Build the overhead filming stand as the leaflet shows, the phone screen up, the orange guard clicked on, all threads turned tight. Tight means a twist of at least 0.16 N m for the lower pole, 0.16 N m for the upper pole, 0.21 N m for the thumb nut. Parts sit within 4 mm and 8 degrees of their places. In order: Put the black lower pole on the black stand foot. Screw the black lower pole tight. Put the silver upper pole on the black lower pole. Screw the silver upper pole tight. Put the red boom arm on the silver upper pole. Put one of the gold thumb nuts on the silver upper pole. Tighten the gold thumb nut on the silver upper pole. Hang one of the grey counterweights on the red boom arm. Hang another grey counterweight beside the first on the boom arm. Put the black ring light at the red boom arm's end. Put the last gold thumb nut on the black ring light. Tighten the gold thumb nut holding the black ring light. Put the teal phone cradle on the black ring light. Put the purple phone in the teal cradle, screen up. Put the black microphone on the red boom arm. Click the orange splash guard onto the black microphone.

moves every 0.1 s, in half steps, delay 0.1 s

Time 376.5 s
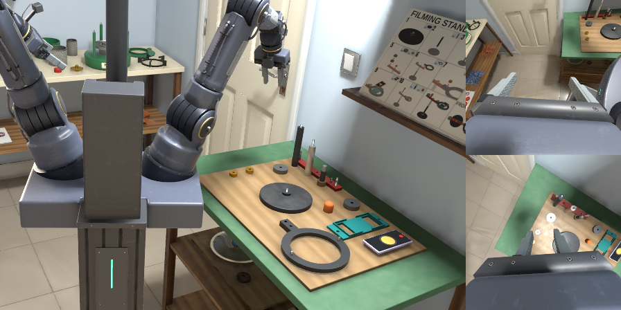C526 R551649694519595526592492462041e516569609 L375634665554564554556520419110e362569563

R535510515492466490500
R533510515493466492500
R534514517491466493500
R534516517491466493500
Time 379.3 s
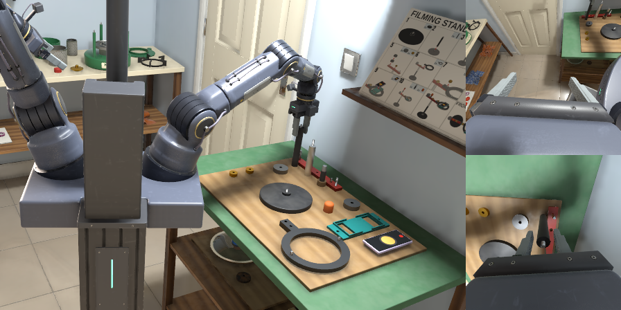C526 R582702710500600500578500562041e546614647 L375634665554564554556520419110e362569563

R499514498
R499504498
hold
hold
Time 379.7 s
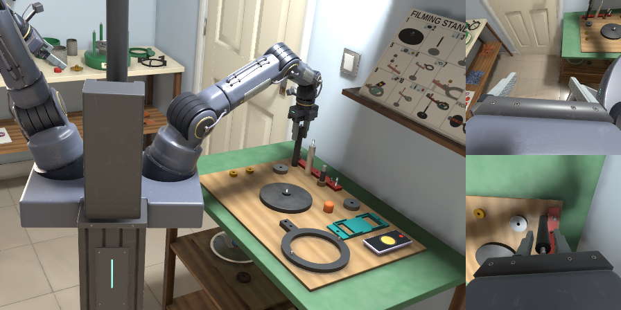C526 R582705710500600500578500562041e546615647 L375634665554564554556520419110e362569563

R497498499500500500460
hold
hold
hold
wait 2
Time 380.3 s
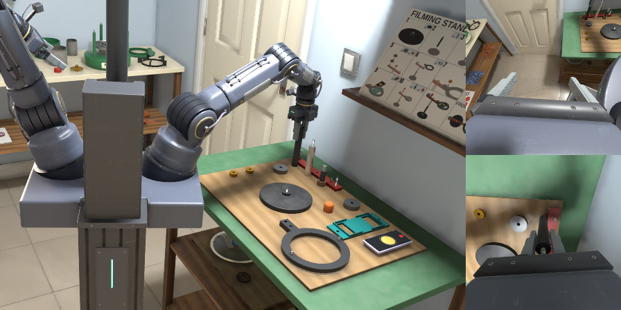C526 R582705710500600500578500562024e546615648 L375634665554564554556520419110e362569563

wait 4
R497496497
hold
R499496496
hold
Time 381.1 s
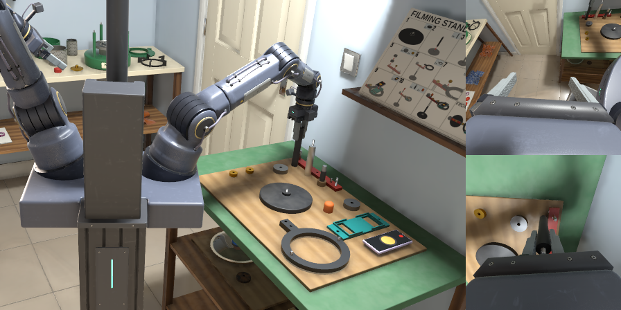C526 R582705710500600500578500562024e546615647 L375634665554564554556520419110e362569563

hold
R497476499
R496452495500498500500
R489432481500486500500
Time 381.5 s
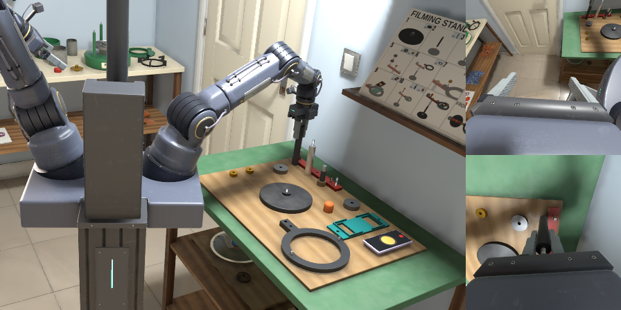C526 R582700710500600500578500563024e546612646 L375634665554565554556520419110e362569563

R479422461500474500500
R469424439500466500500
R460436425500464500500e484422427
R456446416500462500500
